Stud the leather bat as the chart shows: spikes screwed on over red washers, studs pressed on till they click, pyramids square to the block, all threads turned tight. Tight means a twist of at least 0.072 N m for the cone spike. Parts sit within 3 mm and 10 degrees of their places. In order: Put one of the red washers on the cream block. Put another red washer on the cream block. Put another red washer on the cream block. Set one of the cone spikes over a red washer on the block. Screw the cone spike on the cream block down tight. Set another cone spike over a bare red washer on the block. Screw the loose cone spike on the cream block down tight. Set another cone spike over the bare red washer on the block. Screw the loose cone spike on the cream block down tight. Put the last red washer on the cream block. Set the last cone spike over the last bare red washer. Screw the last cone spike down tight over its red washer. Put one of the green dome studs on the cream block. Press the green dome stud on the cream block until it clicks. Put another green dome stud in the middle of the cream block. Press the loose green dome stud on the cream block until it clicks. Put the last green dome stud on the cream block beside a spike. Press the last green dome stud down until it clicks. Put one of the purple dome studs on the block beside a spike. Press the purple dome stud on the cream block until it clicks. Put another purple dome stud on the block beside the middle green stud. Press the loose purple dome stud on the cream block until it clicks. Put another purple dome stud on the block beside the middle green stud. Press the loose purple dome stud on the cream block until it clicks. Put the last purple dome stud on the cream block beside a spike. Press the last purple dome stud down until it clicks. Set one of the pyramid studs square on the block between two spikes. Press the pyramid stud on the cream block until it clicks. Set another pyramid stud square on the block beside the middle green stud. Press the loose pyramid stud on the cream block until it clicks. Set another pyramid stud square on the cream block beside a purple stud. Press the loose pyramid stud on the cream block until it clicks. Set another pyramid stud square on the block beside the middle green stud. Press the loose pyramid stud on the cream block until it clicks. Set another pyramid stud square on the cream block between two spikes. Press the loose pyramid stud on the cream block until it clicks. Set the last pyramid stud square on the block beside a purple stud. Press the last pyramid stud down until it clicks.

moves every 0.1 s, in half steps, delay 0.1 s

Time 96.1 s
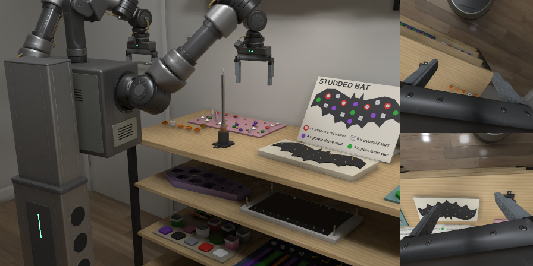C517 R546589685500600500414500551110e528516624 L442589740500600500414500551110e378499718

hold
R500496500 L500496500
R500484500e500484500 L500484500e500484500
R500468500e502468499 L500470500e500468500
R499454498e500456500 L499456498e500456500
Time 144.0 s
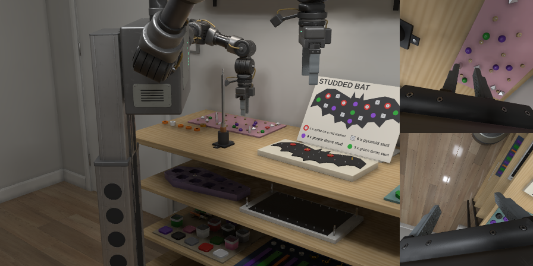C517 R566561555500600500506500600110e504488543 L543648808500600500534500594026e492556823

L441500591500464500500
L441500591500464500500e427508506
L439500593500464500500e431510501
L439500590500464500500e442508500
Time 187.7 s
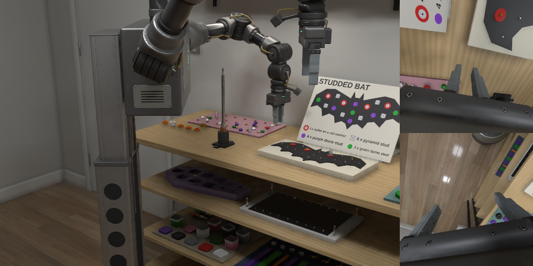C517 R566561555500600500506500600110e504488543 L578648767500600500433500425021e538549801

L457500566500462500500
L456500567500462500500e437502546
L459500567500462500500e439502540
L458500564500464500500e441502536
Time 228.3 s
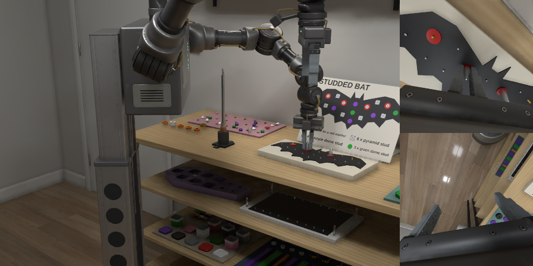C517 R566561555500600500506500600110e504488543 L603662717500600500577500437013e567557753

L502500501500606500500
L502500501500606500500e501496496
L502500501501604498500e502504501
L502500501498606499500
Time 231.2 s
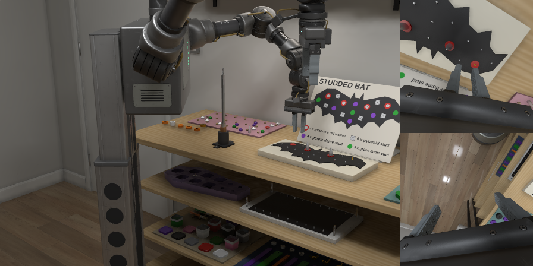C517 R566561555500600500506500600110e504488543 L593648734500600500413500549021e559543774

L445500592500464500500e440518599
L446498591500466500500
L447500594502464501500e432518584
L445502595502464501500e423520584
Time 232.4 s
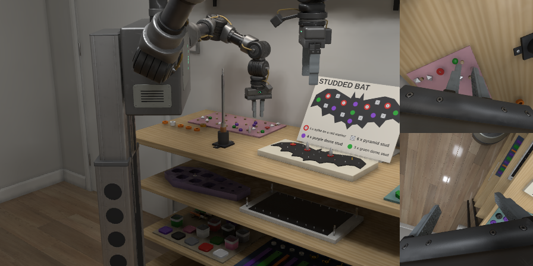C517 R566561555500600500506500600110e504488543 L558648796500600500405500469021e508553819

L447500594500464500500
L445500592500464500500
L445500592502464501503
L448500592502464501500
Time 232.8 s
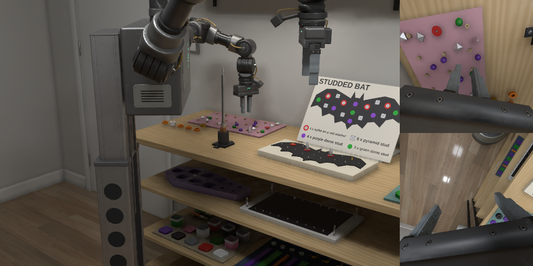C517 R566561555500600500506500600110e504488543 L547648813500600499415500448021e491556824

L447500594502464501500
L447500594501464498500
L447500594501464498500
L445500592502464501500
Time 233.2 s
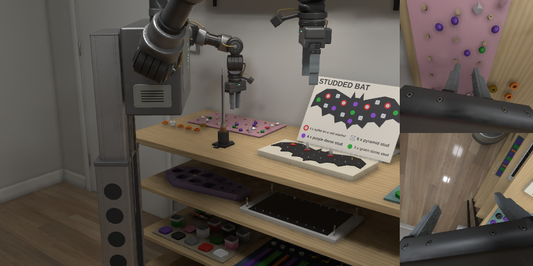C517 R566561555500600500506500600110e504488543 L535648836500600499434500425024e479559825

L448500592502464501500
L448500592502466501500
L448500592502466501500e497490500
L447502594503464500500
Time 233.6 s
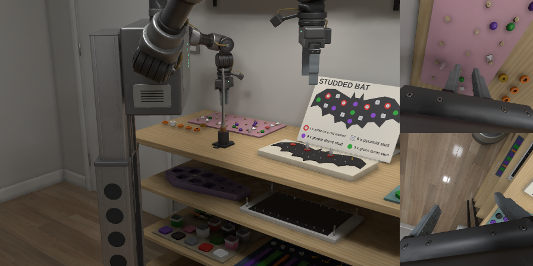C517 R566561555500600500506500600110e504488543 L523648856500600499456499410024e476558825

L451508589503466500500
L462526570500472500500
L474544549500480500500
L488544527
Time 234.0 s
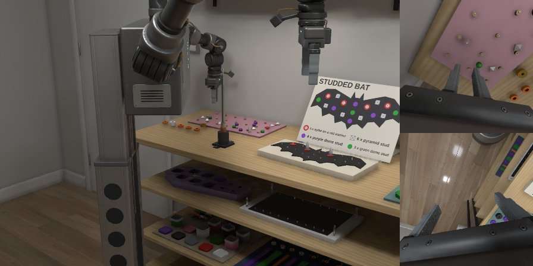C517 R566561555500600500506500600110e504488543 L514653871500600499476499403024e483558825

L497534510
L499518502
hold
hold
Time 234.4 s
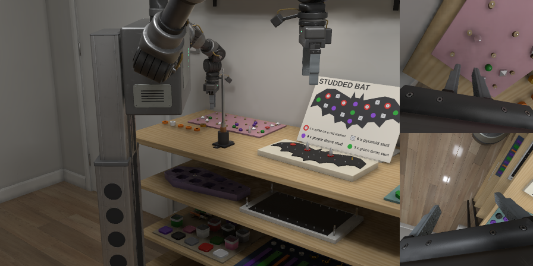C517 R566561555500600500506500600110e504488543 L514658872500600499477500403024e485559824

hold
hold
hold
L501498498
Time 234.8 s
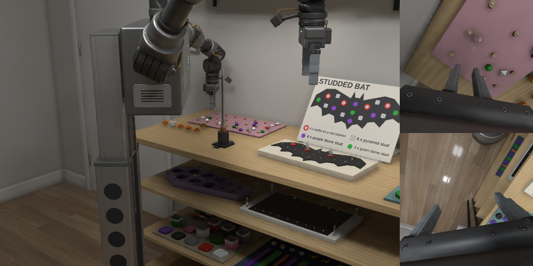C517 R566561555500600500506500600110e504488543 L514658872500600500477500403024e485559824

hold
L501500498
hold
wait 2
L498486499500498500500
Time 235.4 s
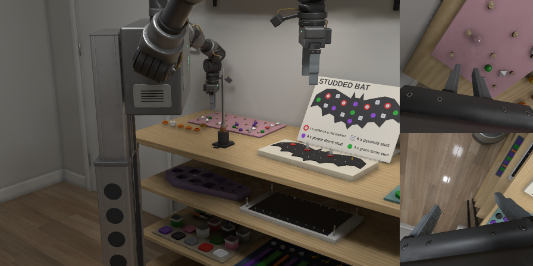C517 R566561555500600500506500600110e504488543 L514658872500600500477500403024e485559824

L500472497500496500500
L499462489500486500500
L496460480500474500500
L494468476500468500500
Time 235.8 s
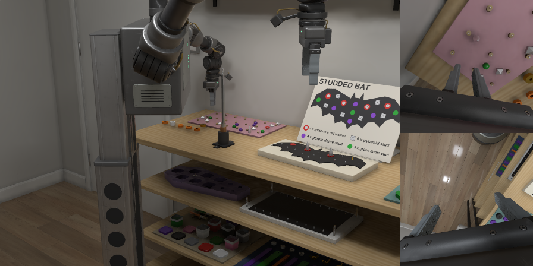C517 R566561555500600500506500600110e504488543 L514651870500600500487500401024e479558825

L492480475500464500500
L494490474500464500500
L495496472499464502500
L498500475499464502500
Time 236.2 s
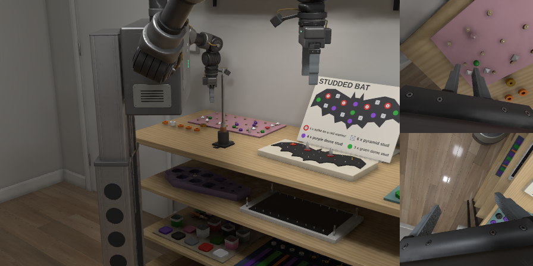C517 R566561555500600500506500600110e504488543 L512648865500600500510500400024e471558825

L497500479500464500500e483492501
L501500483500464500500
L503500487500462500500
L508500491500464500500
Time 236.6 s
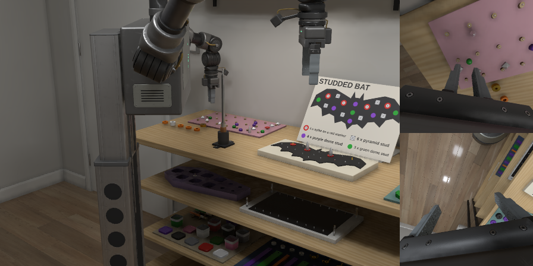C517 R566561555500600500506500600110e504488543 L512648861500600500536500407024e469557825

L510500495500464500500
L514500496498464499500
L516500500498464499500
L517500504500464500500
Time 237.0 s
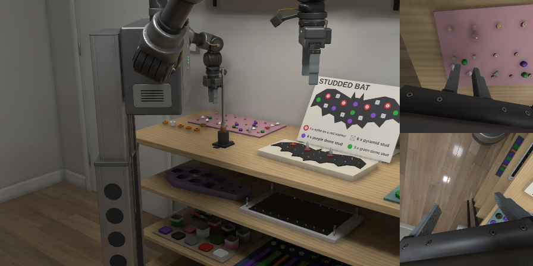C517 R566561555500600500506500600110e504488543 L515648860500600500560500420024e471557825

L519498506500464500500
L522498508500464500500
L523500509500464500500
L524502512500462500500
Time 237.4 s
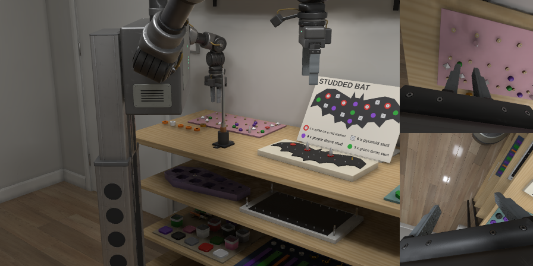C517 R566561555500600500506500600110e504488543 L519648861500600500579500439024e477557825

L524504512502462501500
L524508512502464501500
L524514512500466500500
L522526511500466500500
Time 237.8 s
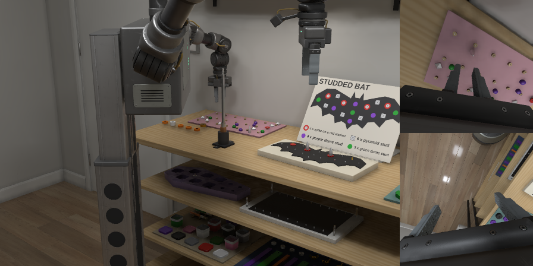C517 R566561555500600500506500600110e504488543 L524649864500600500593500462024e485557824

L519536511500470500500
L512536508500480500500
L505530504
L500516500
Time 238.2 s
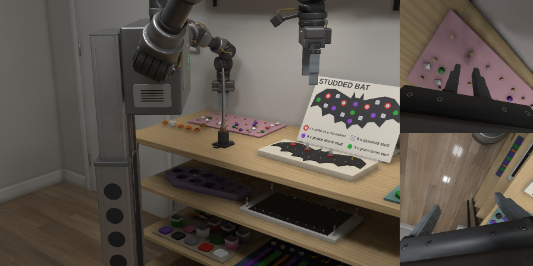C517 R566561555500600500506500600110e504488543 L528657866500600499598500480024e492559823

L500504500
hold
hold
L501508498
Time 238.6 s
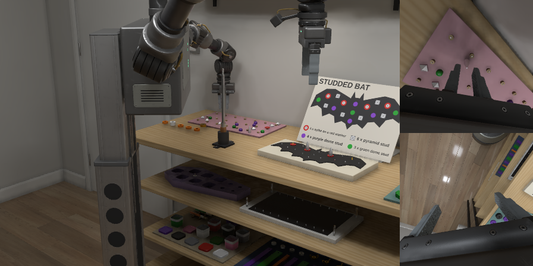C517 R566561555500600500506500600110e504488543 L528658866500600500598500480024e493559823

L500516500
L500526500
L500532500
L500532500
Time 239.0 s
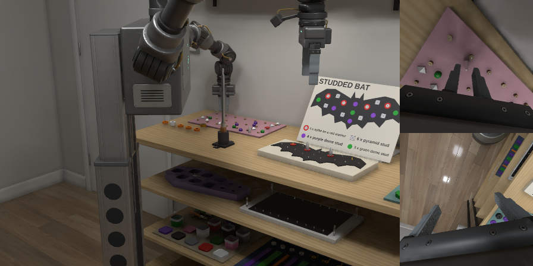C517 R566561555500600500506500600110e504488543 L528663866500600500598500480024e495561823

L500526500
L500520500
L499514502
hold
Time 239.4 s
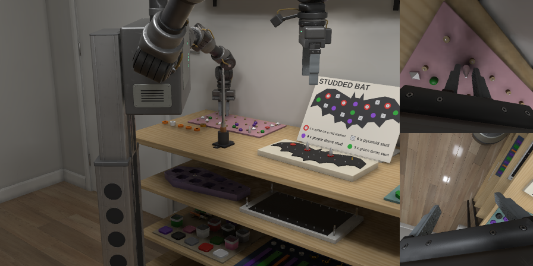C517 R566561555500600500506500600110e504488543 L528667866500600500598500480024e497563822

hold
hold
L501500498500500500476
hold
hold
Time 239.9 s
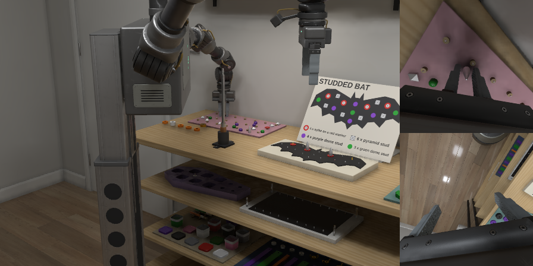C517 R566561555500600500506500600110e504488543 L528668866500600500598500480023e497563822

hold
hold
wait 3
L500486500
L500468500
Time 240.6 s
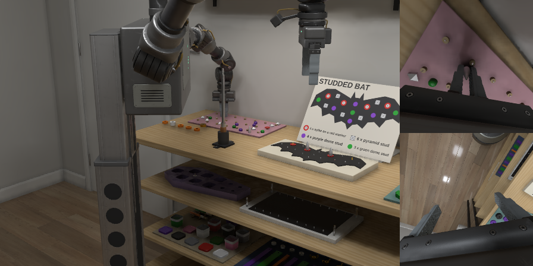C517 R566561555500600500506500600110e504488543 L528667866500600500598500480013e497563822

L500444500
L502426494500496500500
L512424468500488500500
L526432441500480500500
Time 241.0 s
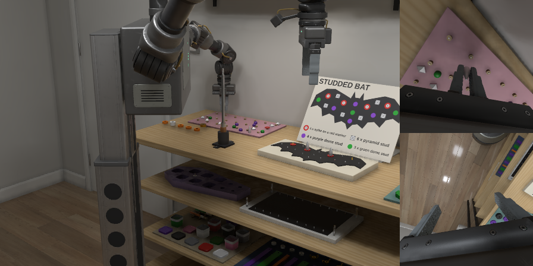C517 R566561555500600500506500600110e504488543 L529653864500600500599500484013e489558824

L540460419499474502500
L546486405499468502500
L550498398499464502500
L550500398498464499500
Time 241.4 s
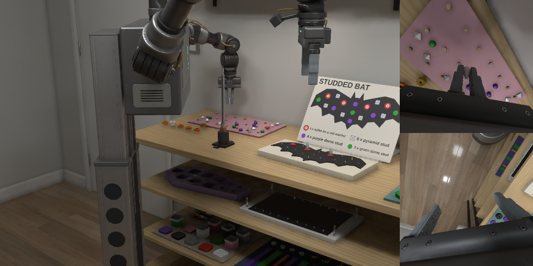C517 R566561555500600500506500600110e504488543 L537648848500600501600500502013e486557824

L550500398498466499500
L547500398500466500500
L548500397499464502500
L550500398497464500500
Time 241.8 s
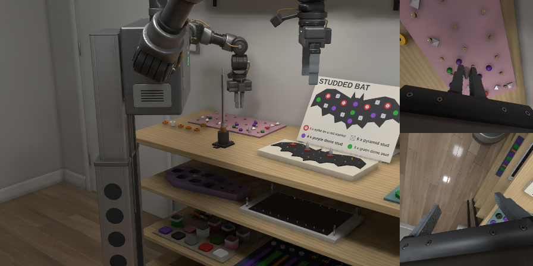C517 R566561555500600500506500600110e504488543 L547648826500600501596500527013e493556823

Re502500501 L550500398498464499500e559494487
L549500400500466500500
L549498400500466500500
L547500401499464502500
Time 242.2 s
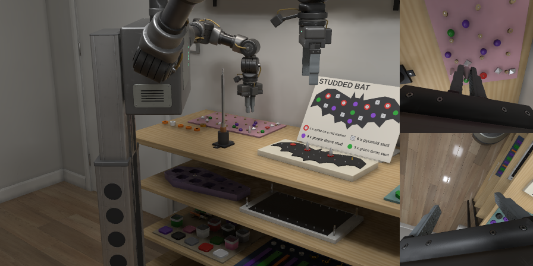C517 R566561555500600500506500600110e504488543 L559648802500600501584500554013e507556820

L547500401497464500500
L549500400498466499500
L549500400500466500500
L547498401500466500500e584496451
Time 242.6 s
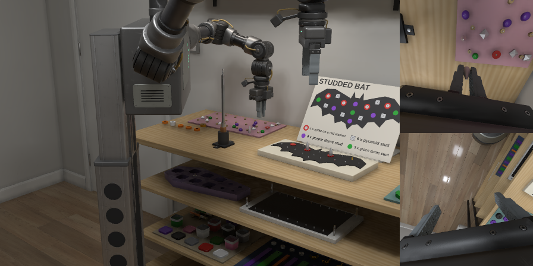C517 R566561555500600500506500600110e504488543 L569648781500600500568500573013e523556812

L549498400500464500500
L549498402500464500500
L549500400498464499500
L546500400498466499500e575492430
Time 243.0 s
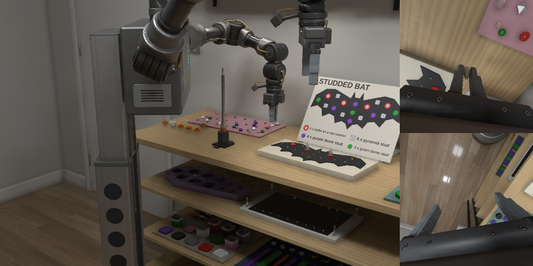C517 R566561555500600500506500600110e504488543 L580648760500600500546500589013e540557799

L549500400498466499500e574488422
L548500404500466500500e566496419
L541514414500470500500
L533528433500478500500
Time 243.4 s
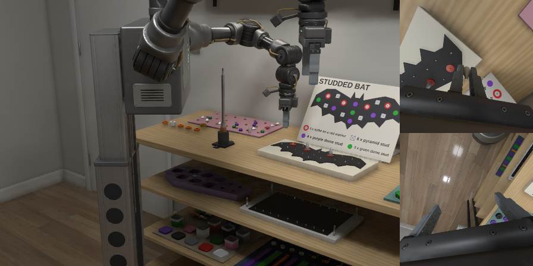C517 R566561555500600500506500600110e504488543 L588649742500600500526500597013e554556782

L520532462498486499500
L507530485
L498518499
hold
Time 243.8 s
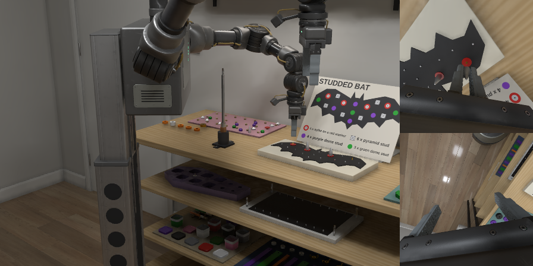C517 R566561555500600500506500600110e504488543 L592655734500600500517500598013e557561777

hold
hold
L502508501
L502518501
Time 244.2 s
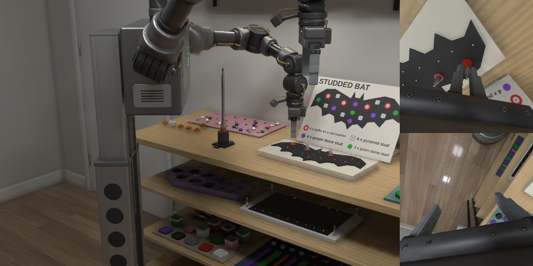C517 R566561555500600500506500600110e504488543 L592656734500600500518500598013e557561777

L500524500
L500524500
L500518500
L500512500
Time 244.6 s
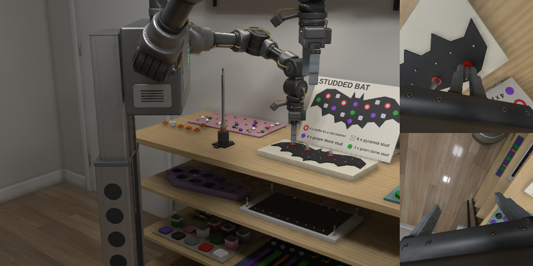C517 R566561555500600500506500600110e504488543 L592660734500600500518500598013e558564776

L500508500
L500508500
L500508500
hold
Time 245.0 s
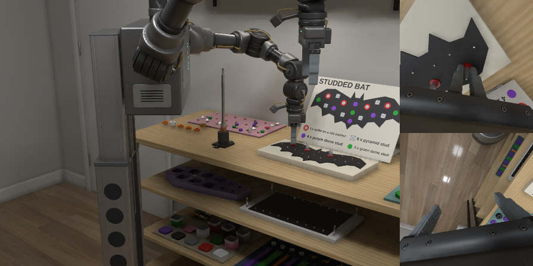C517 R565561555500600500506500600110e504488543 L592662734500600500518500598013e558565776

hold
L500504500500544500500
L500504500500590500500e506482492
L500504500500610500500
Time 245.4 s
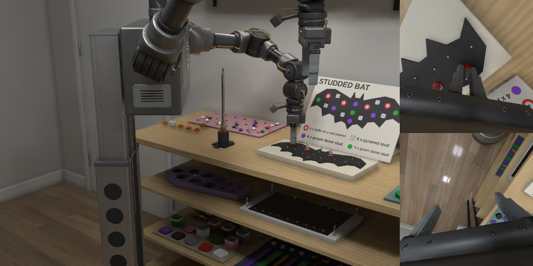C517 R565561555500600500506500600110e504488543 L592662734500600500547500588013e558563775

L500504500500610500500
L500504500500612500500e510480488
L500504500500614500500
L502504501500614500500
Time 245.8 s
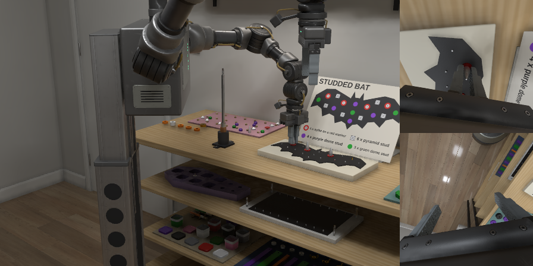C517 R565561555500600500506500600110e504489544 L592662734500600500599500517013e559559774

L502504501500610500500
L502504501501610498500e509480487
L502502501501612498500e504490493
L503502500500612500500
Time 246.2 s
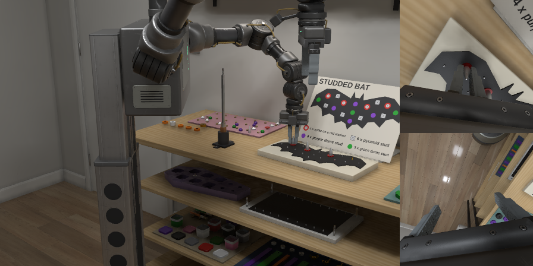C517 R565561555500600500506500600110e504488543 L592662734500600500586500449013e560555772

L503502500500612500500e500504500
L503502500500610500500
L503502500498610499500e500502503
L503502500498610499500
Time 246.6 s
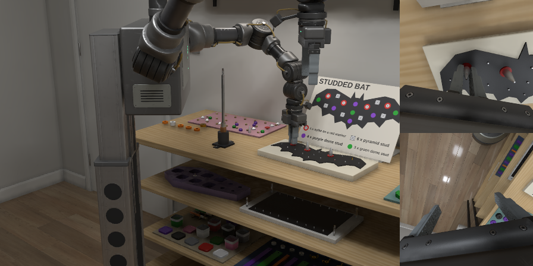C517 R565561555500600500506500600110e504488543 L592662734500600500522500402013e561555772

L503502500500612500500e501502498
L503502500500612500500
L503502500498612499500e500502503
L503502500498612499500e499504504
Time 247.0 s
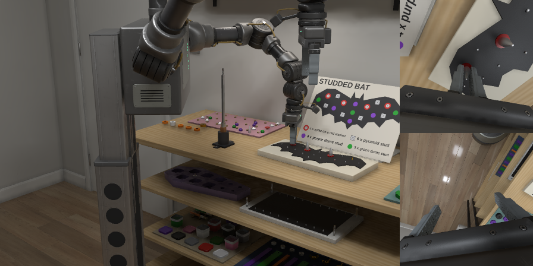C517 R566561555500600500506500600110e504488543 L592662735500600500436500423013e561555771

Re500502500 L503502500500610500500e499506502
L501502498500610500500
Re500502500 L501502498500612500500e500502500
L501502498500610500500
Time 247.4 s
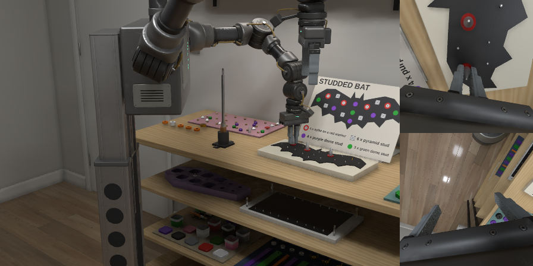C517 R566561555500600500506500600110e504488543 L592662735500600501401500484013e561555771

L501502498499610502500
L501502498499610502500
L501502498500602500510
L501502498500566500508
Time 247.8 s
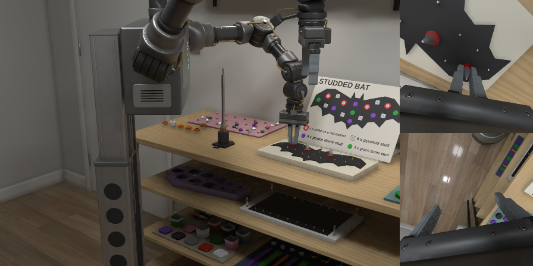C517 R566561555500600500506500600110e504488543 L592662734500600500423500564020e562552769

hold
hold
hold
hold
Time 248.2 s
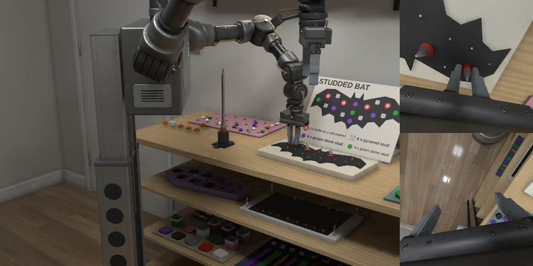C517 R566561555500600500506500600110e504488543 L592662734500600500426500567021e562551769

L500500500500500500500
L500500500500494500500
L500500500500456500500
L500500500500418500500
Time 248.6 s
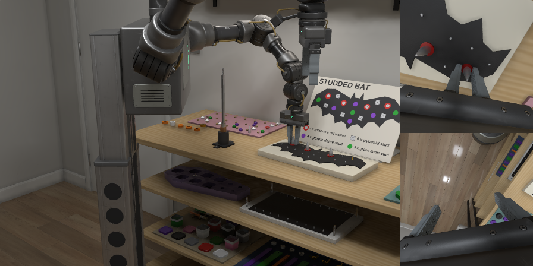C517 R566561555500600500506500600110e504488543 L592662734500600500418500557021e562552769

L499500502500398500500
L499500502500394500500
L500500500500396500500
L500500500500394500500
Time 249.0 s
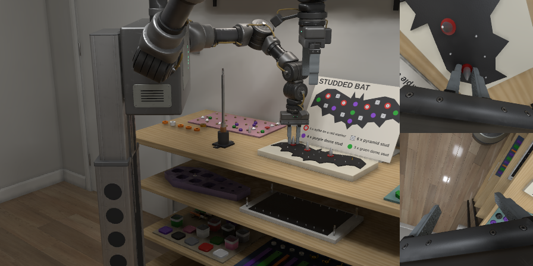C517 R566561555500600500506500600110e504488543 L592662734500600500401500485021e560557772

L500500500500394500500
L498500499500394500500
L500500500500394500500
L500500500500394500500
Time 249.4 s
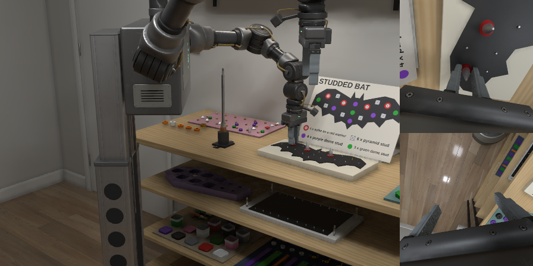C517 R566561555500600500506500600110e504488543 L592662734500600500449500414021e559562775

L500500500500396500500e497514503
L500500500500396500500
L500500500502394501500
L498502499502392501500
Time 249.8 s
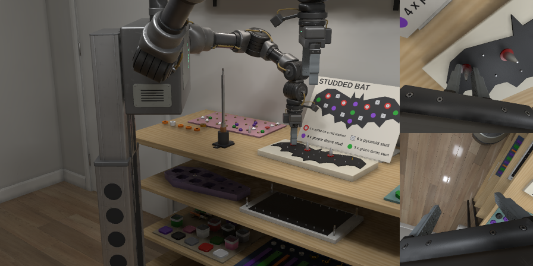C517 R566561555500600500506500600110e504488543 L592662734500600500514500401021e558565776

L500500500500392500500
L499500502501394498500
L500500500500394500500e497510503
L500500500500396500500
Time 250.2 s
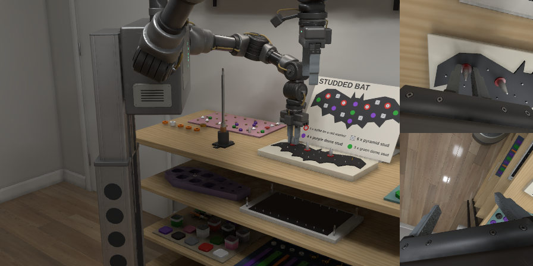C517 R566561555500600500506500600110e504488543 L592662734500600500580500440021e557569777

L500498500500394500500e500500500
L500500500500394500500
L500500500500394500500e501500498
L500500500500394500500e503498497
